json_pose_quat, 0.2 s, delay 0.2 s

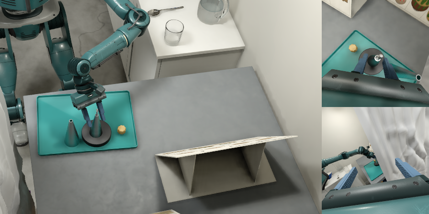R 358 -324 290, 57 82 -7, 80 -57 -17, 110. L 591 129 101, 56 13 -82, 23 -97 0, 44. Base. Camera 1453 -143 1530, -49 30 -82, 35 93 13
{"right": {"position": [0.358, -0.324, 0.290], "rotation": [0.368, -0.675, -0.281, -0.574], "gripper": 0.110}, "left": {"position": [0.591, 0.129, 0.101], "rotation": [0.033, -0.947, -0.111, -0.299], "gripper": 0.044}, "base": [0.000, 0.000, 0.000]}

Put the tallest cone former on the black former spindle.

{"left": {"position": [0.585, 0.127, 0.128], "rotation": [0.032, -0.947, -0.111, -0.299], "gripper": 0.061}}
